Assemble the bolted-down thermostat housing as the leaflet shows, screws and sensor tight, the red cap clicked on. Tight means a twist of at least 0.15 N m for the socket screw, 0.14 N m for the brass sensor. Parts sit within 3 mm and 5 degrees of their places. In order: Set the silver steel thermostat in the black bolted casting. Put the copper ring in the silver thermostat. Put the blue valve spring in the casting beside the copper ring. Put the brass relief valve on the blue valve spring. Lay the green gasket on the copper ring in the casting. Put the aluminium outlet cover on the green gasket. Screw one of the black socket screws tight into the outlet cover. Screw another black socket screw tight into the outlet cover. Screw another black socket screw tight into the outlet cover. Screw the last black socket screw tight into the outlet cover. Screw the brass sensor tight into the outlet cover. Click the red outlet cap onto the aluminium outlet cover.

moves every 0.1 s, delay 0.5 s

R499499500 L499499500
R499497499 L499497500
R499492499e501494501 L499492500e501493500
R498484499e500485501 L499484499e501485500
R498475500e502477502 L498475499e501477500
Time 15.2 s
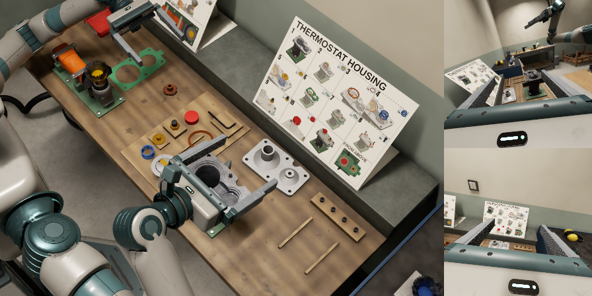C557 R509719387570529565568499427128e487757286 L456766502561507421421506439128e342805550

R498468500e505471506 L498468499e502472501
R498467500e505471506 L498468500e502471501
R498469500e504472504 L499469500e502472500
R499470500e502472503 L499470500e502472500
R499470500e502472502 L499470500e502472500
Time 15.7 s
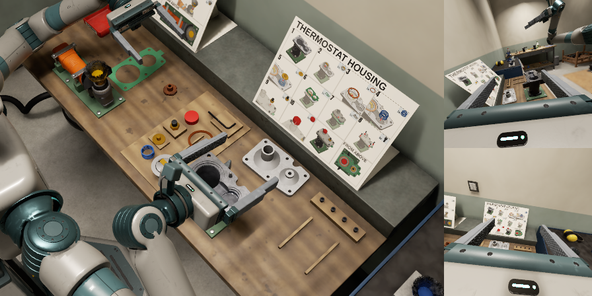C557 R509716386570529565568499427128e488753286 L457762502561507421421506439128e342801550

R498470499e501473502 L498470499e502472500
R498471499e501473501 L498472500e501473500
R498473500e500475500 L499473500e501474499
R499472500e500474500 L499473500e501473499
R499471500e500472501 L499471499e501472499
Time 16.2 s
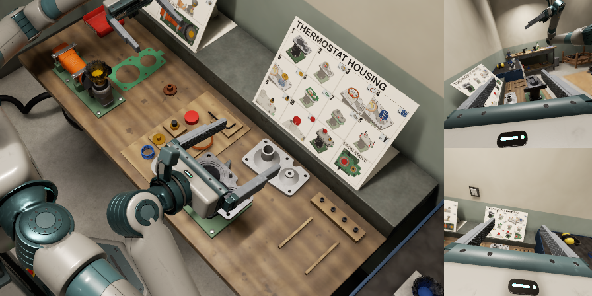C557 R509703387570529565568499427128e489742287 L457750502561507421421506439128e343789551

R499472499e499473499 L499472499e500472499
R498477499e496476496 L498477499e500475498
Re497484496 L498486500e499483499
R498493500 L498493500e500492499
hold
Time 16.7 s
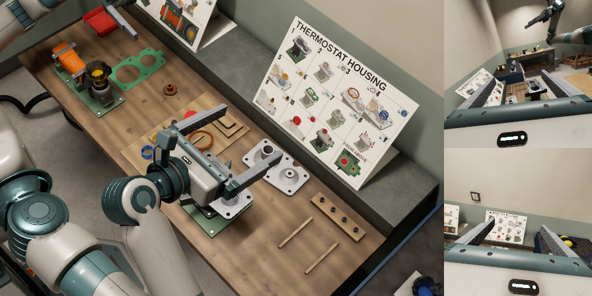C557 R509692387570529565568499427128e489731287 L457739502561507421421506439128e343778551

hold
hold
hold
hold
B500498501
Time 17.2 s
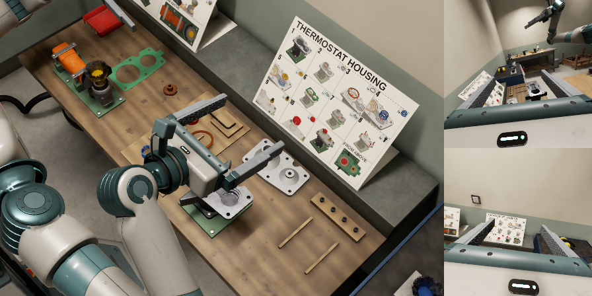C557 R509687386570529565568499427128e487724286 L456734502561507421421506439128e342772550

B499489505
B498475510
B497461516
B496450521
B495442525
B495437526
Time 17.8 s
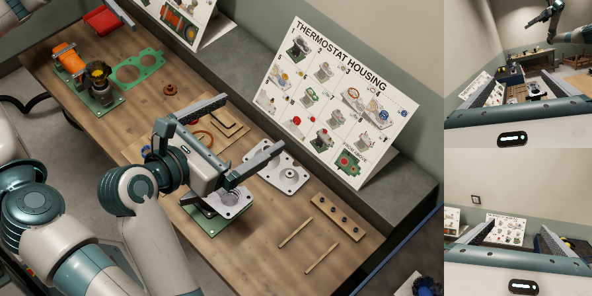C557 R509687387570529565568499427128e488724286 L456734502561507421421506439128e342772550

B495438526
B496443524
B496451521
B497462516
B498476510
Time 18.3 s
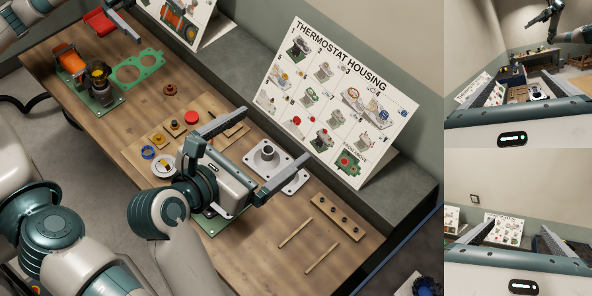C557 R520687378566529569572499431128e505724276 L461734489566507425425506434128e344772531

hold
hold
hold
hold
hold
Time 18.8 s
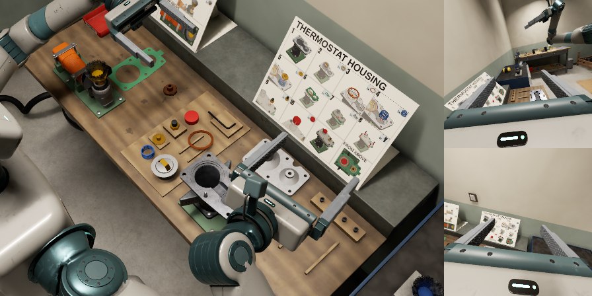C557 R537687367560529575578500437128e529724265 L468734473572507431430506428128e347772506

hold
hold
hold
hold
L496512497502500502500
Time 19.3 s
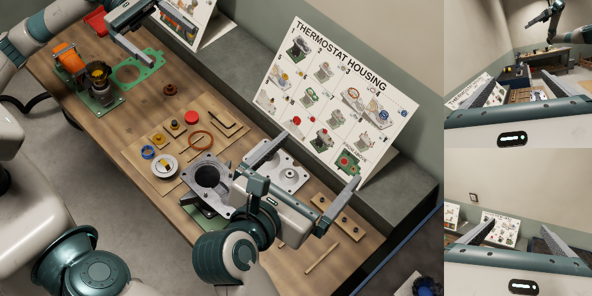C557 R537686368560529575578499438128e531724264 L467734474572507431431506428128e348772504

L495526492504501505490
L493545486507502508500
L491558483509502511469
L489567481511502513500
L488571481513502515460
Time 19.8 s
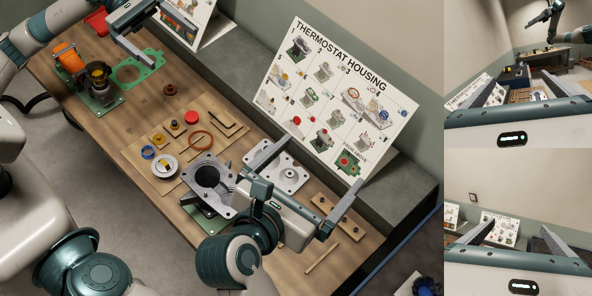C557 R538687367560529575578499438128e531724264 L468734473572507431431506428128e348772504

L487572481514503516460
L487573481515503517460
L487573481515503517467
L487573482515503517481
L487572482515503516500
